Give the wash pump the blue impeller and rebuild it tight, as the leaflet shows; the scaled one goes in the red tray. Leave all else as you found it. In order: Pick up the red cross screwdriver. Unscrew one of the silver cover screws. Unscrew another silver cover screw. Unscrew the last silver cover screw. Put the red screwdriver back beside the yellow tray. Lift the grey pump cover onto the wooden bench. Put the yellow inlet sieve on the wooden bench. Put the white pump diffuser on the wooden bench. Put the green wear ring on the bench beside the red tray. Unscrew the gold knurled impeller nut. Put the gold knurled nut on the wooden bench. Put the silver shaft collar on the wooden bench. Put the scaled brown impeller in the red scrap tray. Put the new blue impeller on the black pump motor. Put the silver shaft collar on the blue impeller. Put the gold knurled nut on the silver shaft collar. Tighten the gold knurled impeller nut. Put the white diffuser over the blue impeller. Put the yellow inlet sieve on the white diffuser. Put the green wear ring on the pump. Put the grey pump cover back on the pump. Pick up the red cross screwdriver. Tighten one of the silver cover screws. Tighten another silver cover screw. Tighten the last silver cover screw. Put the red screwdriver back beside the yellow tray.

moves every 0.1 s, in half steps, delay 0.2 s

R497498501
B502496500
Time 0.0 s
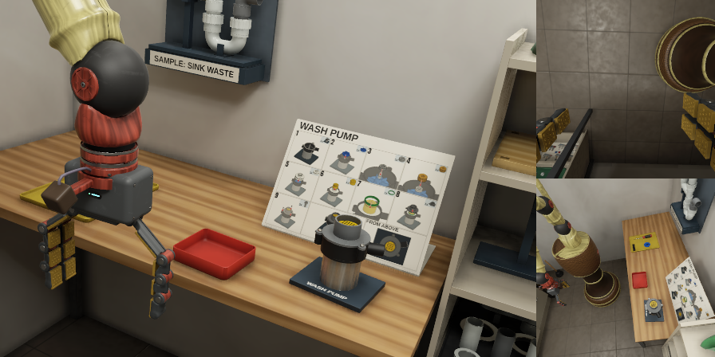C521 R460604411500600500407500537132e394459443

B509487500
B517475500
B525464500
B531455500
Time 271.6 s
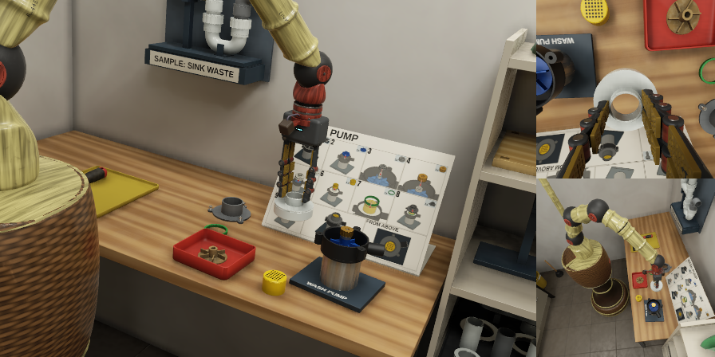C521 R529619562500600501415500552042e460483521

R582476416
R576488421
R562494436
R541498455
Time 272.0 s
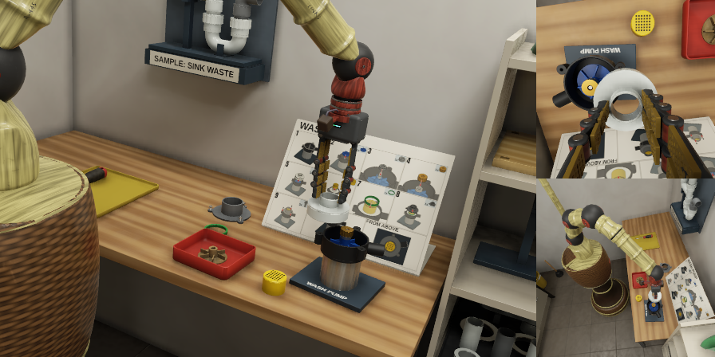C521 R546612544500600501415499552042e466482511

R520496475
hold
R498494499
hold
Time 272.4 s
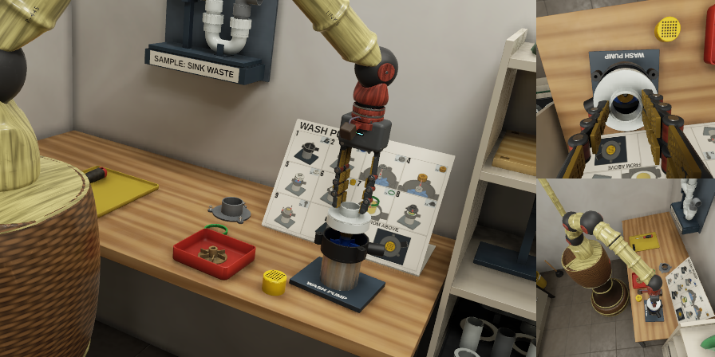C521 R554612536500600500415500552042e471485506

hold
R498500499
R498504499
R497506498
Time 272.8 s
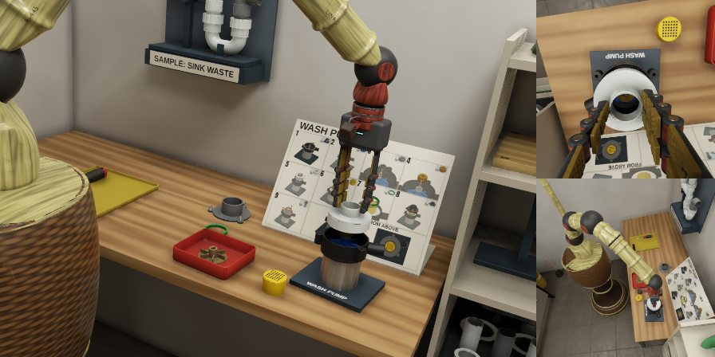C521 R554612536500600500415500552042e471485506

R496506499
R496506499
R498508499
R498508499
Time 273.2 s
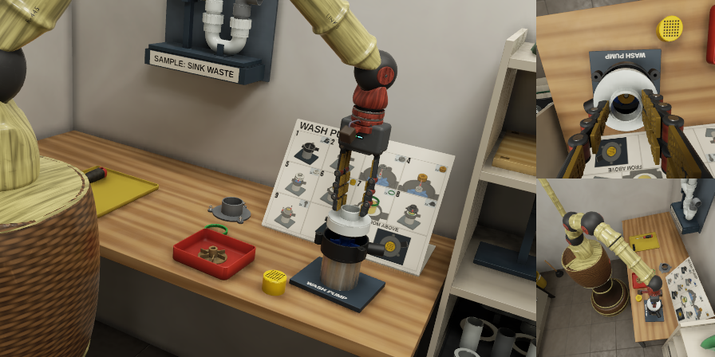C521 R554614536500600500415500552042e472486506

R497508498
R496508499
R497508498
R498508499
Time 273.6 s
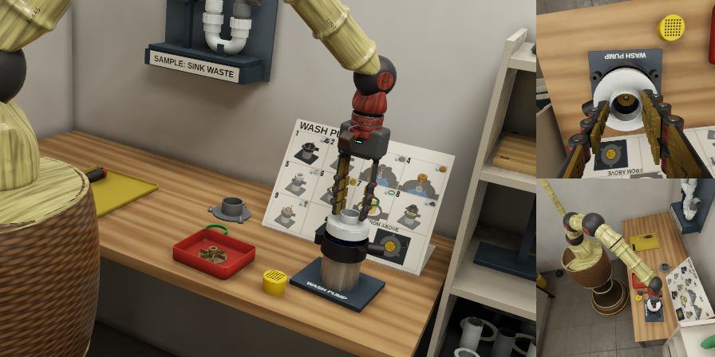C521 R554617536500600500415500552042e472487507

R498508499
R496506499
R496506499
R497506498
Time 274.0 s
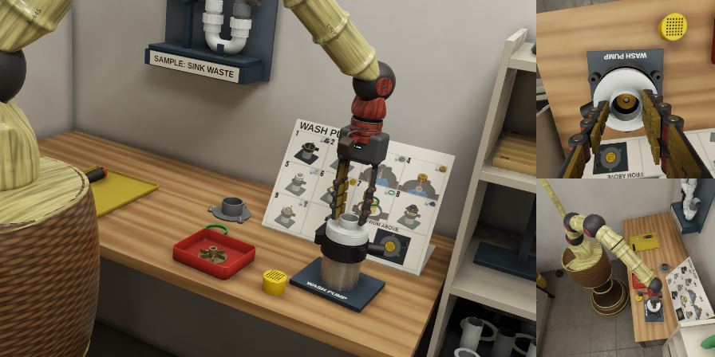C521 R555620536500600500415500552042e473489507

R498508499
R498508499
R498508499
R497508498
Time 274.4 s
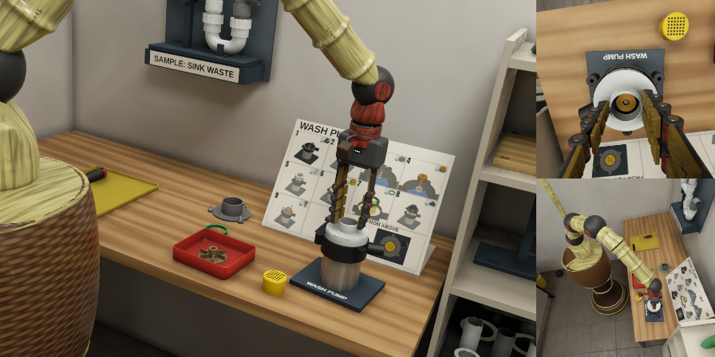C521 R554622536500600500415500552042e474490507

R496508499
R496508499
R497508501
R498506499
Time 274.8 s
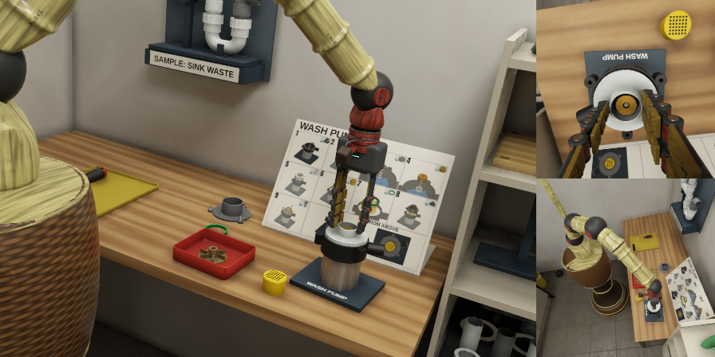C521 R554625536500600500415500552042e475491508

R497506498
R497506498
R497508498
R498504499
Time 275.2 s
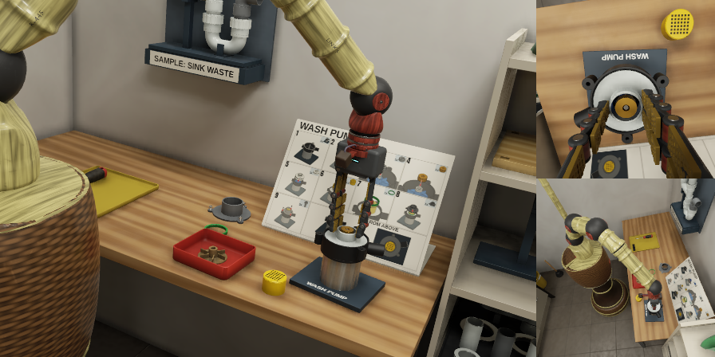C521 R554627536500600500415500552042e476493508

hold
hold
R498496499
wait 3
R496496499500500500512
hold
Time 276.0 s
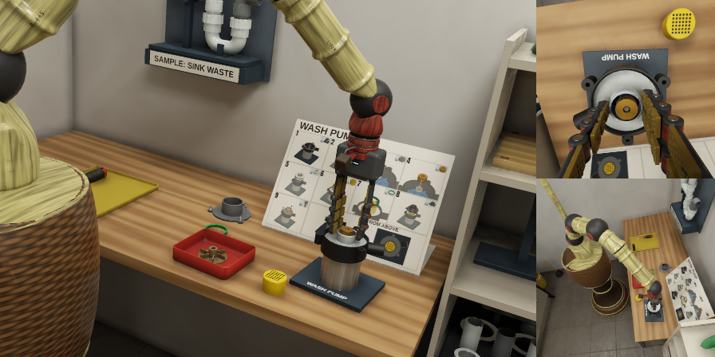C521 R555628536500600500415500552042e476494508

hold
hold
hold
hold
hold
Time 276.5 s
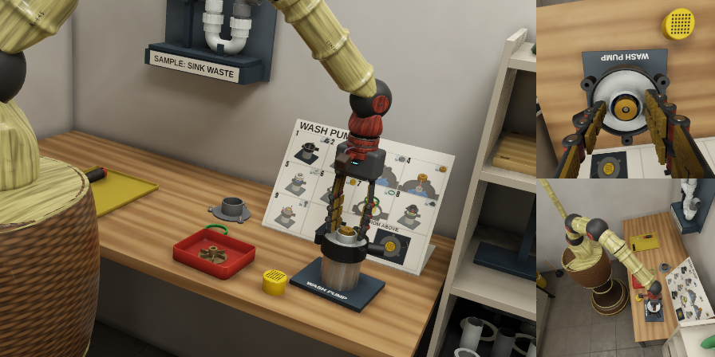C521 R554628536500600500415500552054e476494508

hold
R497480498500500500510
R497464498
R492450497
R478450492
R451462486
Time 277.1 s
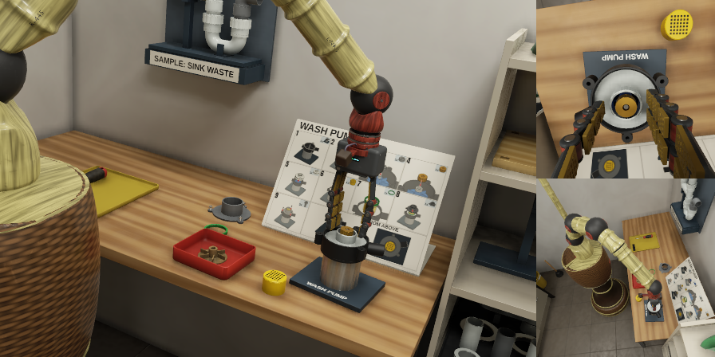C521 R554625536500600500415500552054e475492508

R425482478500502500500
R401506471
R393530468
R404562470
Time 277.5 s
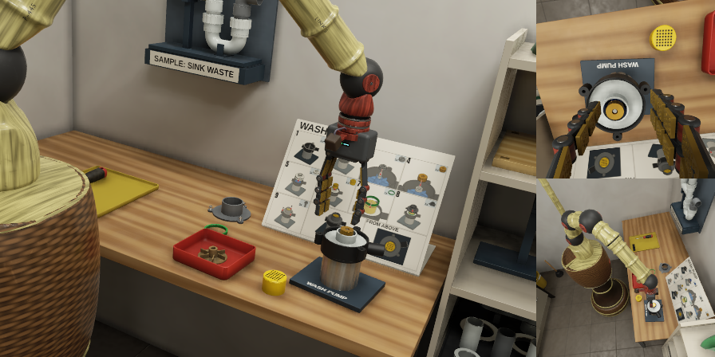C521 R546618533500600500415500553064e468483505

R424588477
R442594482
R451584486
R464558489
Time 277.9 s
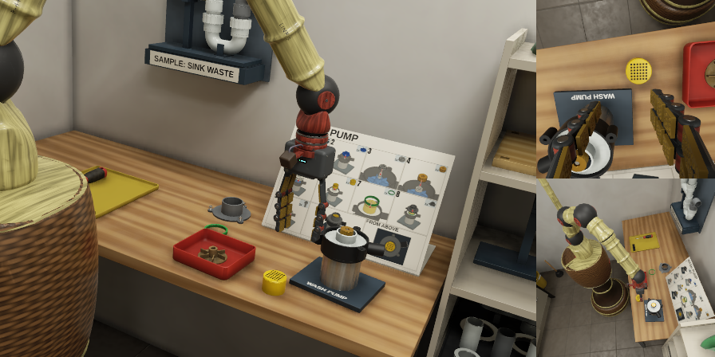C521 R526630528501600500415500553064e463481504

R474536492
R487514494
hold
R498496499
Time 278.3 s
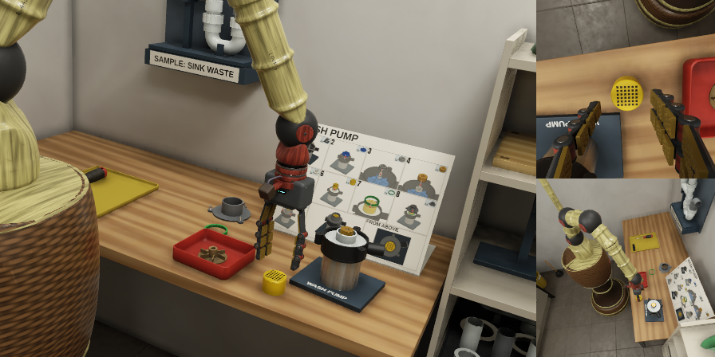C521 R519644526500600500415500553064e466487506

hold
R497498501
R498508499
R498522499
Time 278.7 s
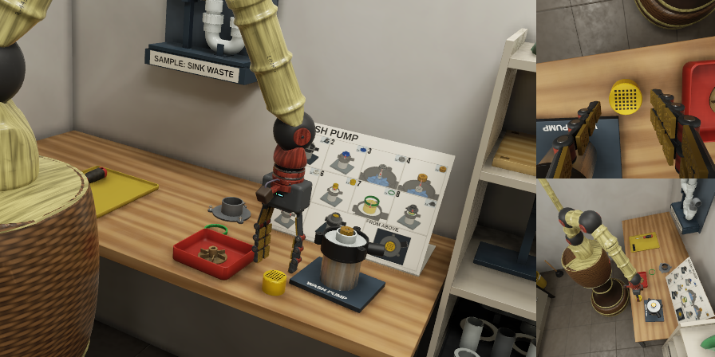C521 R519645525500600500415500553064e466487506

R498534499
R498536499
R497530501
R498520499
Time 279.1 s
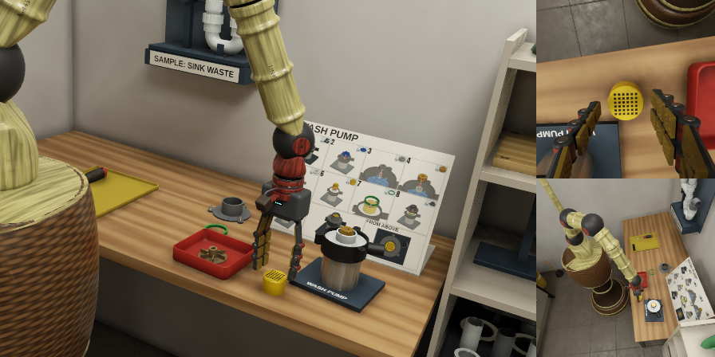C521 R519651526500600500415500553064e468491507

R497510498
hold
hold
hold
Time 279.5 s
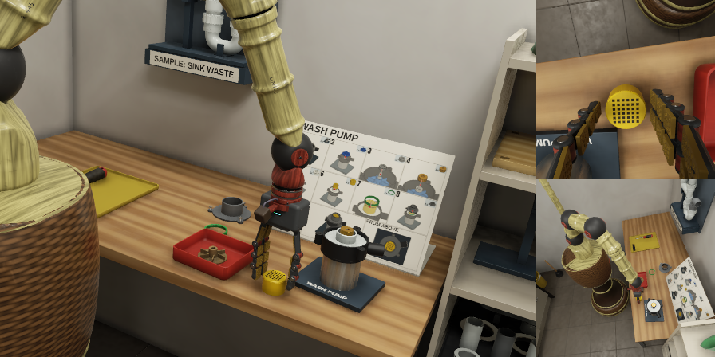C521 R519655526500600500415500553064e470495507

R497496501500500500481
hold
hold
hold
hold
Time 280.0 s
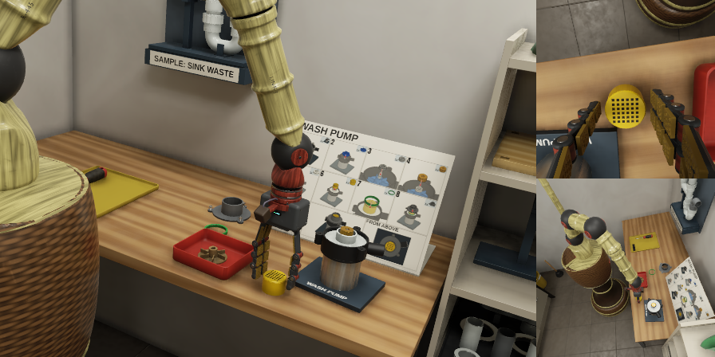C521 R519655526500600500415500553064e470495508

hold
hold
hold
hold
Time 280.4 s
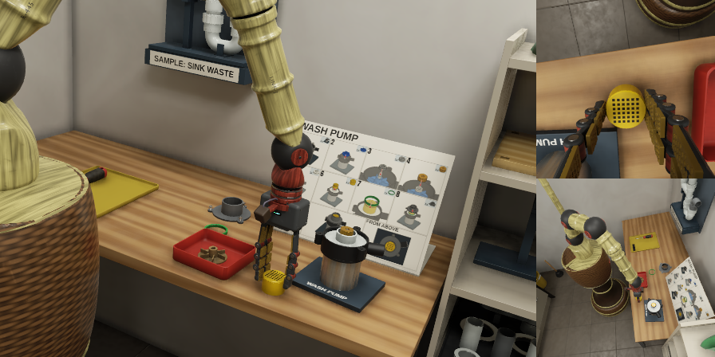C521 R519655526500600500415500553049e470495508

R498498499500500500495
R498488499
R498470499
R501450498
R504440501
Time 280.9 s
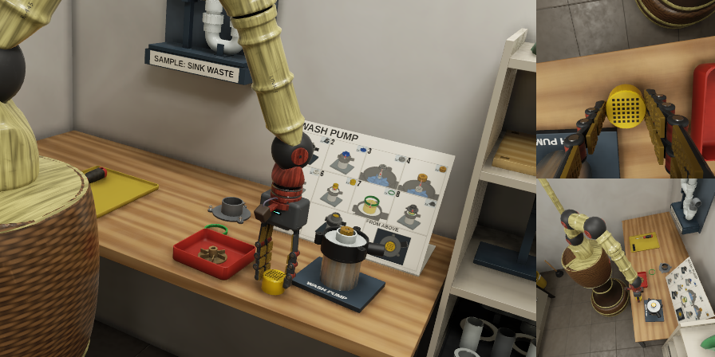C521 R519654526500600500415500553049e470494507

R512424504
R522404508
R532388510
R541380511
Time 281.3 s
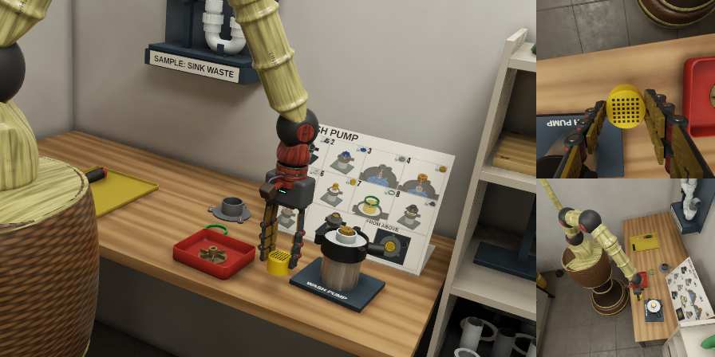C521 R521641526500600500415500553049e466487506

R561398518
R589432525
R605470531
R605490531
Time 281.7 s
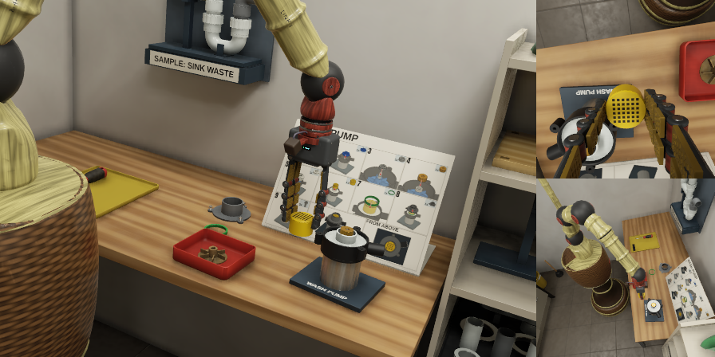C521 R531619529500600500415500553049e460477503

R585498525
R556496517
R528494509
hold
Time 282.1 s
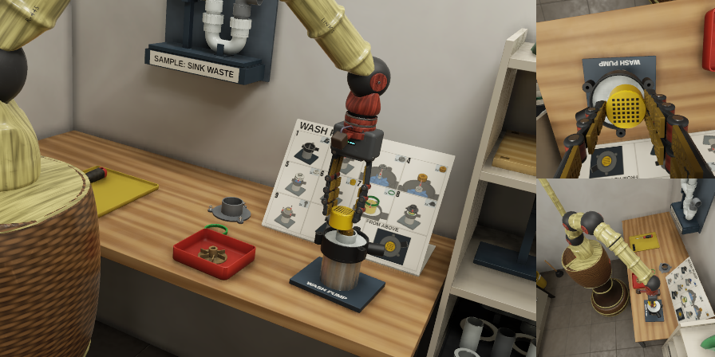C521 R552617535499600500415499553049e471486506

R498496499
hold
hold
hold
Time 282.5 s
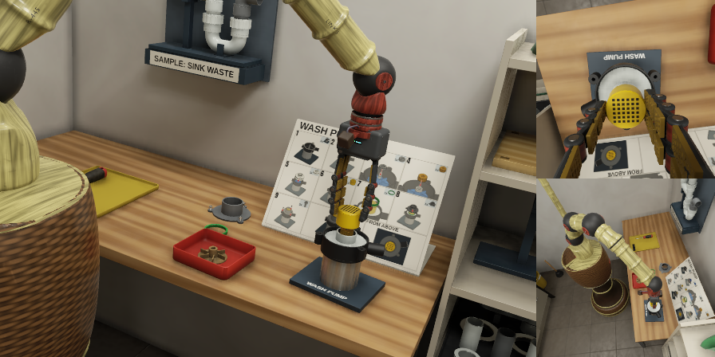C521 R554617536500600500415500553049e472488507

hold
R498500499
R498504499
R497508501
R497508501
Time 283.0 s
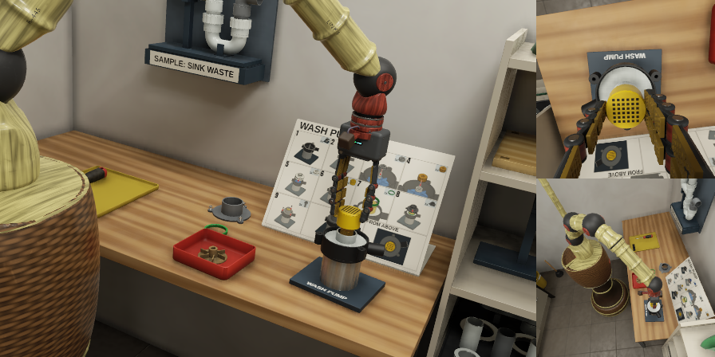C521 R554617536500600500415500553049e473488507

R498508499
R497506498
R497506498
R496508499
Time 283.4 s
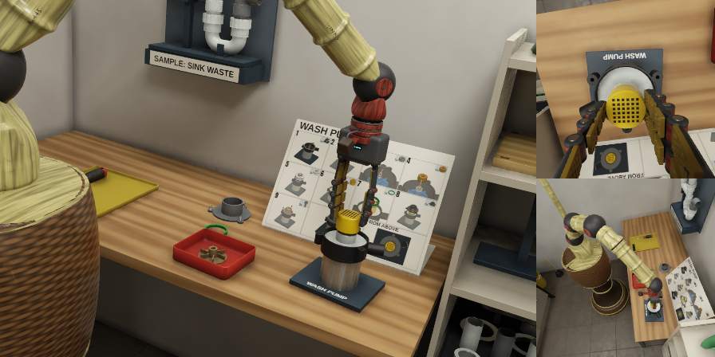C521 R555620536500600500415500553049e474490507

R497510498
R498510499
R498508499
R497506501
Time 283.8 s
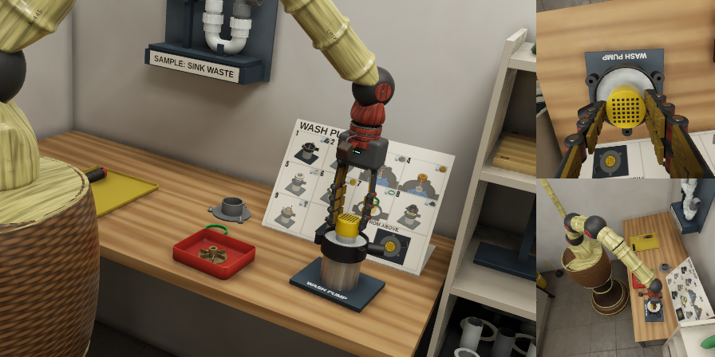C521 R554622536500600500415500553049e474491508

R496506499
R497508498
R497508498
R498506499
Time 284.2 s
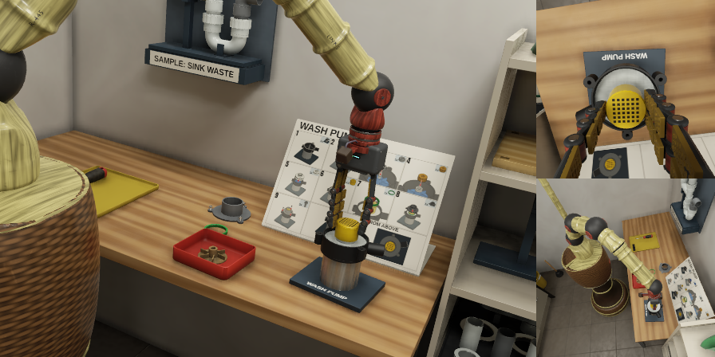C521 R554625536500600500415500553049e475492508

hold
hold
R496500499500500500511
hold
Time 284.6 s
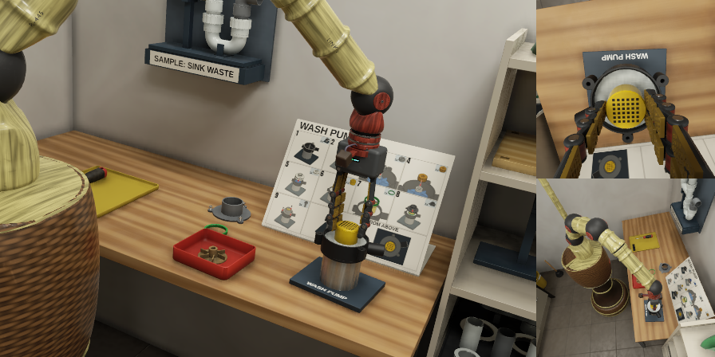C521 R555626536500600500415500553049e476493508

hold
hold
hold
hold
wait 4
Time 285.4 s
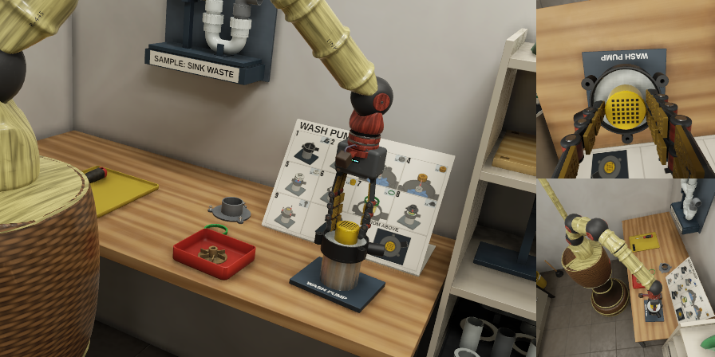C521 R554627536500600500415500553057e476493508

hold
hold
R498478499500500500514
R498458499
R493444503
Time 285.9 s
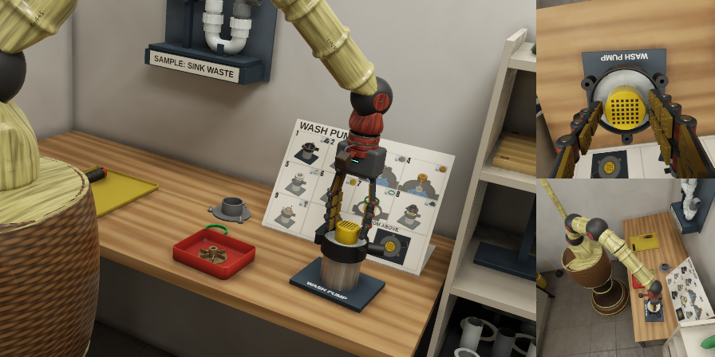C521 R554627536500600500415500553060e476493508

R483446507
R459460525
R434482542
R411512558500500500500
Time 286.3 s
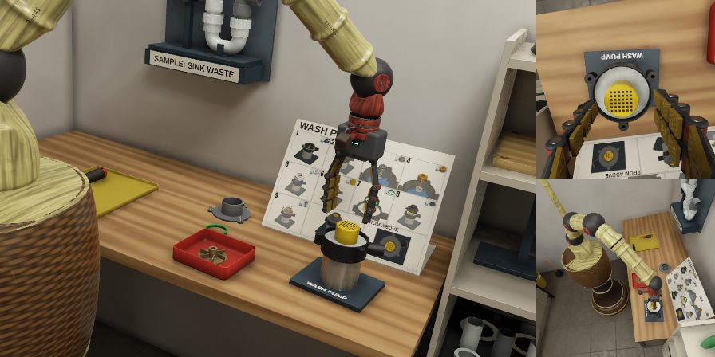C521 R552617537500600500415500553074e472488507

R400534567
R396548569
R398554566
R400556564
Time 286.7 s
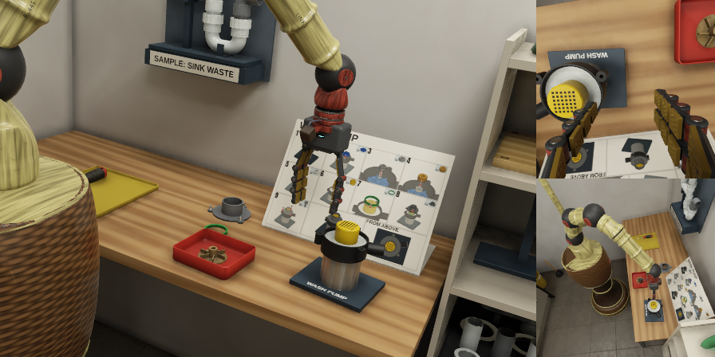C521 R534621550500600500415500553074e464483513

R398554566
R398554566
R398554566
R398554566
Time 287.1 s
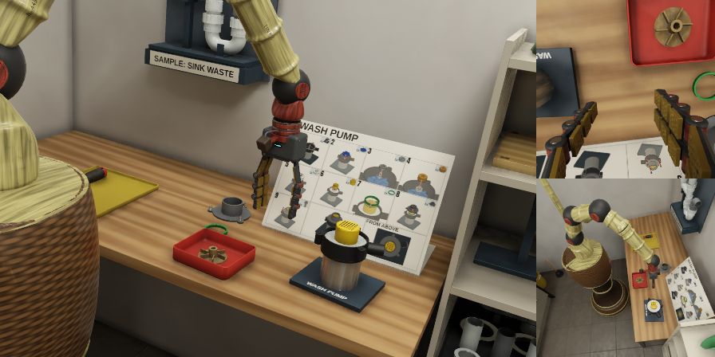C521 R514633565500600499415501553074e458485523

R398554566
R406550562
R416542554
R439530538
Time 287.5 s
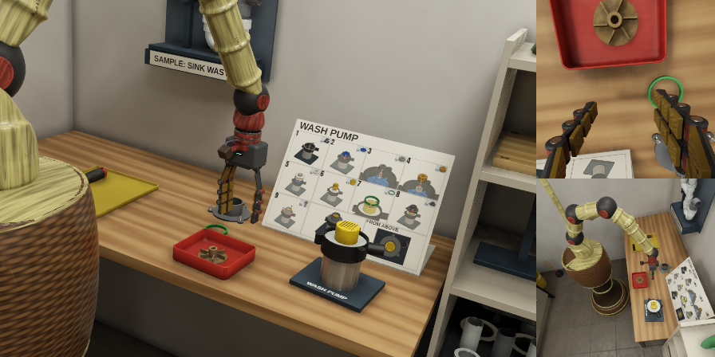C521 R493645579500600499415501553074e451489535

R461518524
R482506512
hold
hold
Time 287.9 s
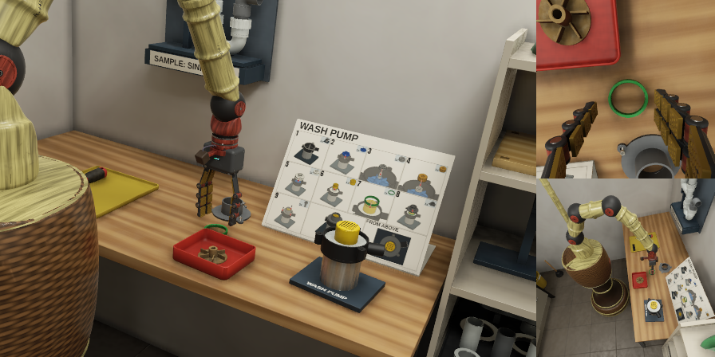C521 R482652587500600500415500553074e446494543

hold
hold
R498514499
R498528499
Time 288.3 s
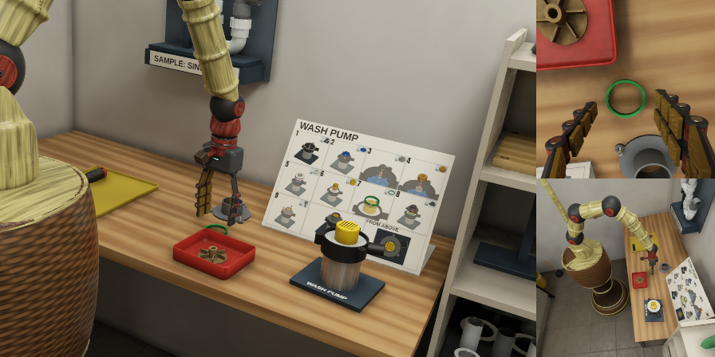C521 R482652587500600500415500553074e446494543

R497534498
R499526502
R497514498
hold
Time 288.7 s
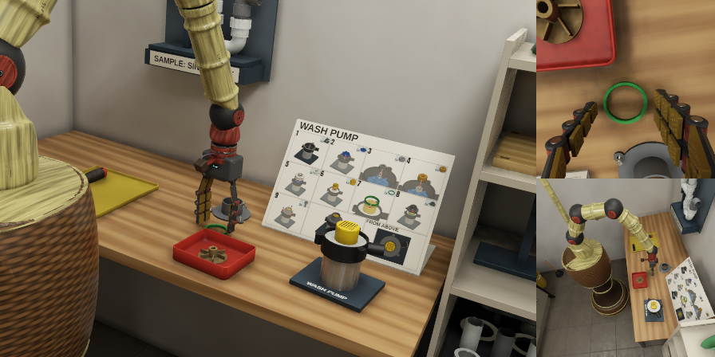C521 R482658587500600500415500553074e447498545

hold
hold
R500498500500500500480
R500498500
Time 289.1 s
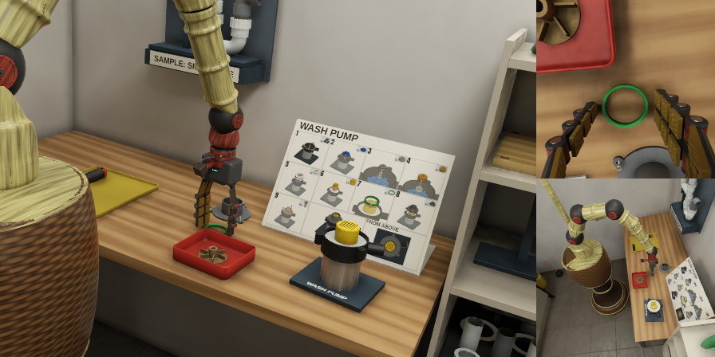C521 R482659587500600500415500553074e447499546

hold
hold
hold
hold
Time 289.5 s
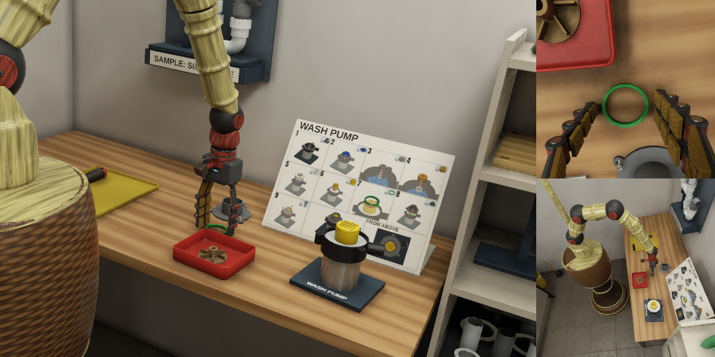C521 R482659587500600500415500553074e448500546

hold
hold
hold
R498496499501500498494
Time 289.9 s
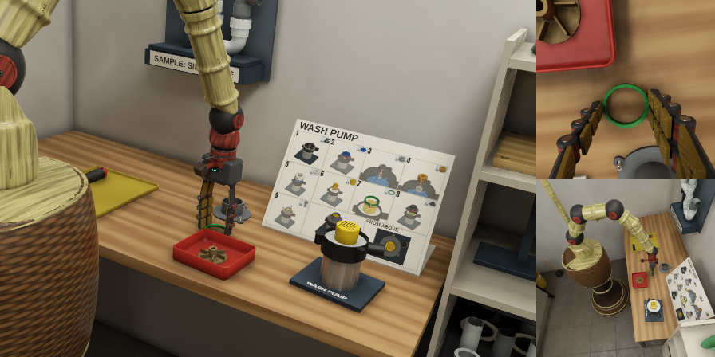C521 R482659587500600500415500553058e448500546

R498494499
R499480497
R502462497
R512452489
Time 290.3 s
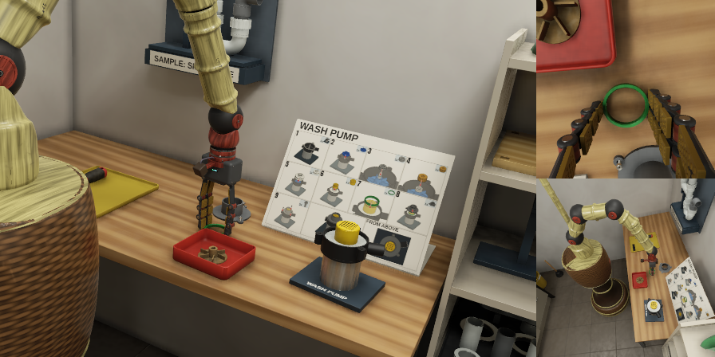C521 R482659587500600500415500553058e447499546

R526450477
R552450460
R575452447
R586452438
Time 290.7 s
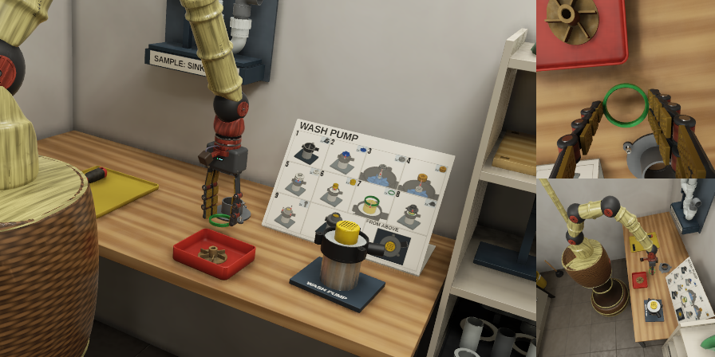C521 R486649584500600501415500553058e447493541

R593448436
R593446433
R592446434
R592448434
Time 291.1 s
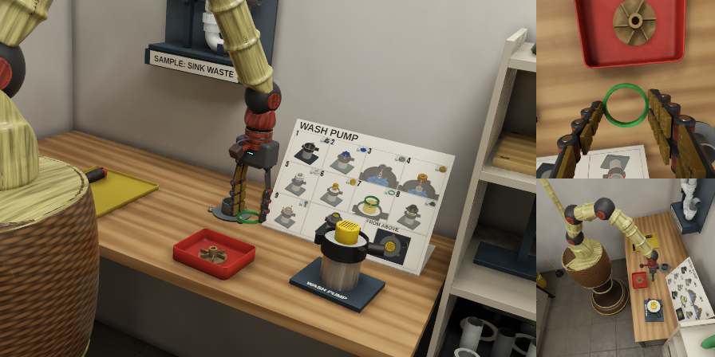C521 R504640571500600501415499553058e453488531

R593448436
R592448434
R592448434
R592450434
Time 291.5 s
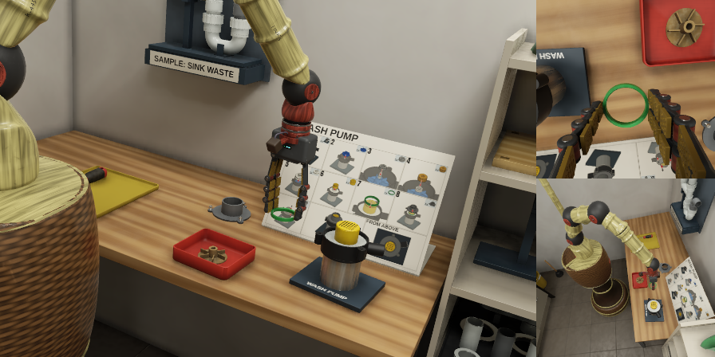C521 R524629557500600501415499553058e460485520

R592456434
R586468438
R576478446
R554488460
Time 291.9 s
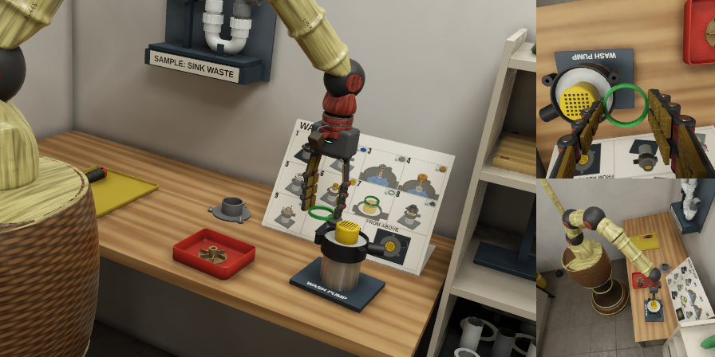C521 R543620543500600501415499553058e467485512

R534492475
R514496487
hold
hold
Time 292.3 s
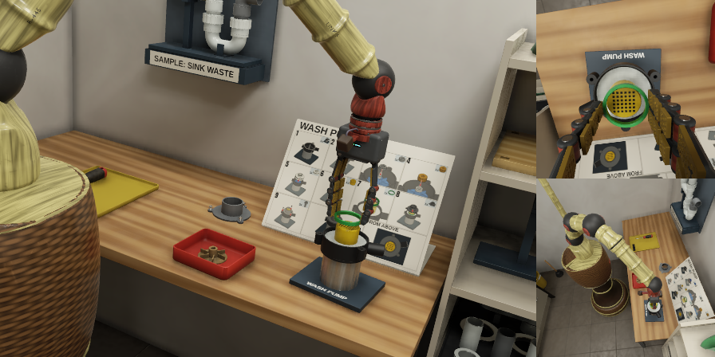C521 R554618536500600500415500553058e473488507

hold
R497498501499500502500
R499500502495500504500
R501502503488500506500
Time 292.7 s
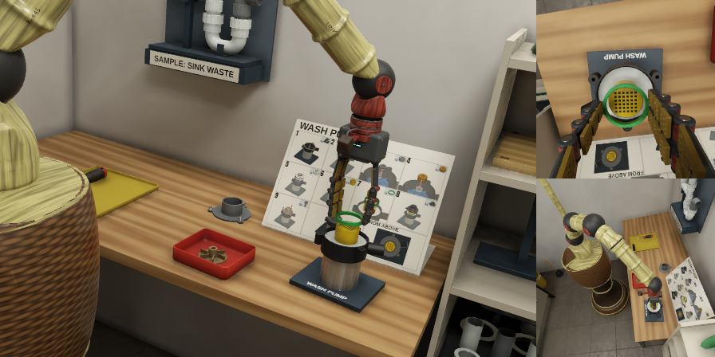C521 R554618536500600500415500553058e473488507

R502504504485500507500
R499506504485500507500
R497506501491500506500
R497502498
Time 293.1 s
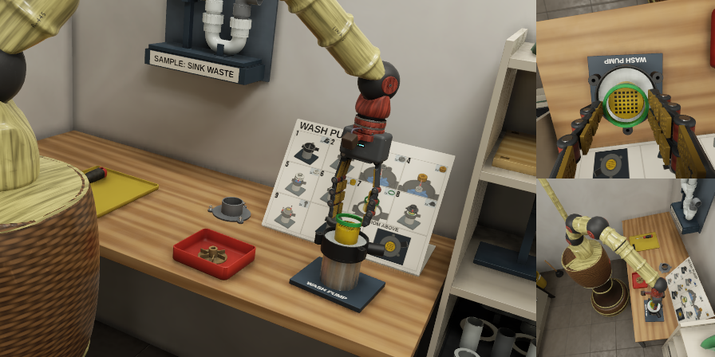C521 R555620537495600492415500553058e475492510

R496502495
R495502497501500498500
R495504497505500496500
R495506497509500494500
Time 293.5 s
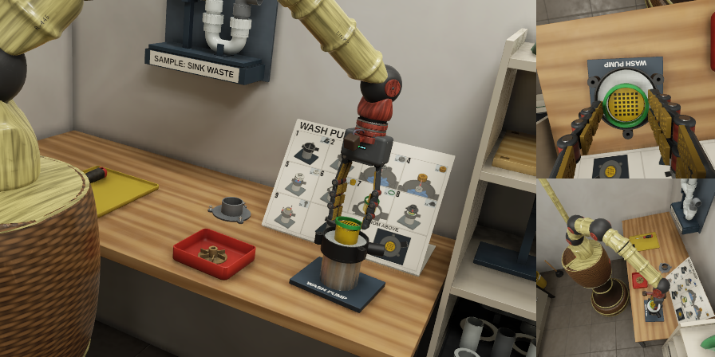C521 R555621536493599490415500553058e477495511

R495504497512500494500
R495506497513500492500
R495506497510500492500
R497506498
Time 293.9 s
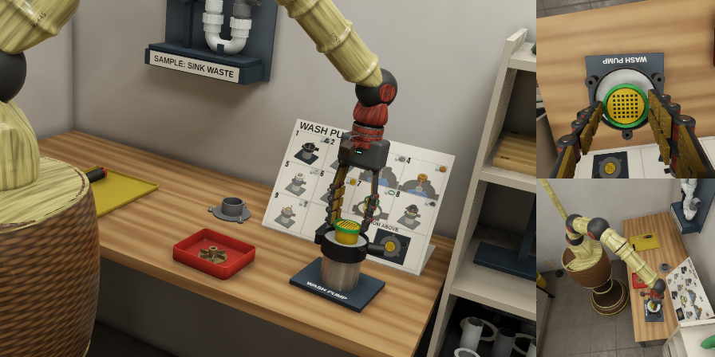C521 R554623536497600496415500553058e476493510

R498506499503500499500
R498508499
R498508499
R496508499
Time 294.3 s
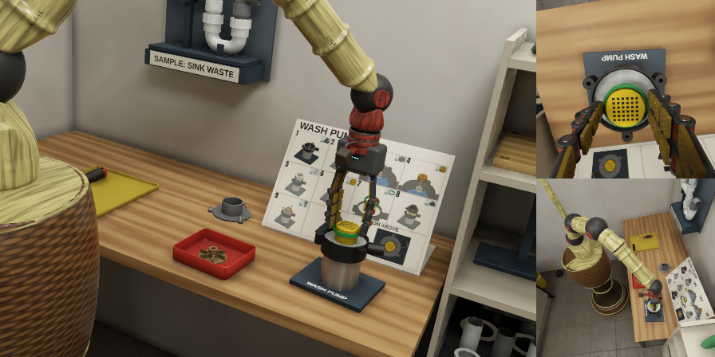C521 R554626536500600500415500553058e475493508

R496506499
R496506499
hold
hold
